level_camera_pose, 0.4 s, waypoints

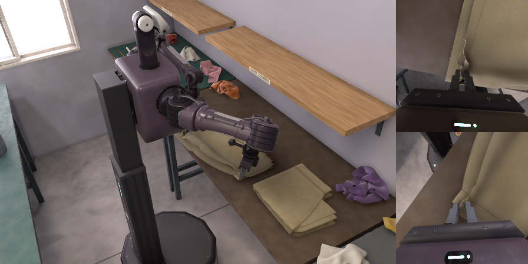R 118 1148 1227, -24 97 7, 31 1 95, 17. L -141 1148 1585, -21 97 -15, 60 0 -80, 10. Base. Camera 1176, -4 59 80, 100 7 0
R529787557476597507531501595017 L465787646479597485560500420010 B500500500

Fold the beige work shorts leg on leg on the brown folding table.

R529787554476597507532501595034 L462787649479597484561500421034
